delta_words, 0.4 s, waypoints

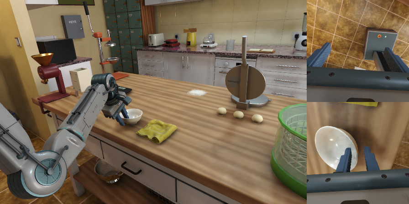R -152 392 757, 20 92 34, -46 40 -79, 26. L -903 91 966, 0 100 0, 92 0 -38, 110. Camera 427, -2 38 92, 100 6 0

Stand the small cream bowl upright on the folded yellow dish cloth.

R right 0 tipaway 0 close 26 L right 0 tipaway 0
